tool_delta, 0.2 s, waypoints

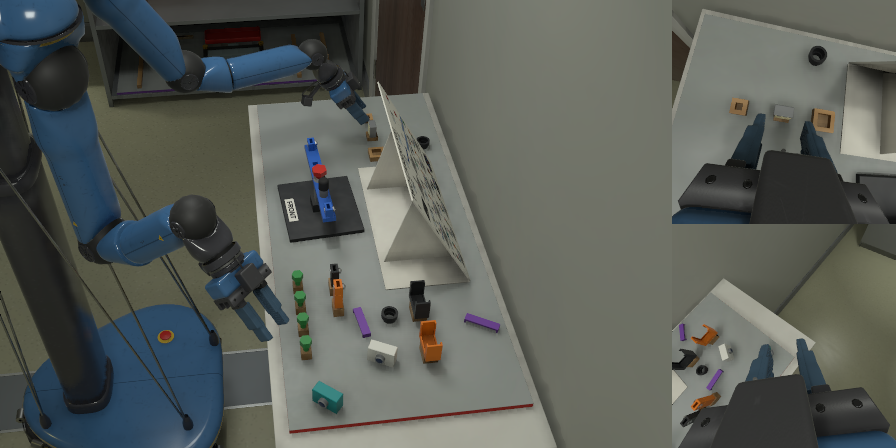R -103 1049 839, 55 73 -40, -59 0 -81, 33. L 71 1248 1714, 56 83 7, 13 0 -99, 48. Base. Camera 1348, 0 70 72, 100 0 0

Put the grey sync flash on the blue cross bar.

R500500500500500500500 L501500501 B500500500
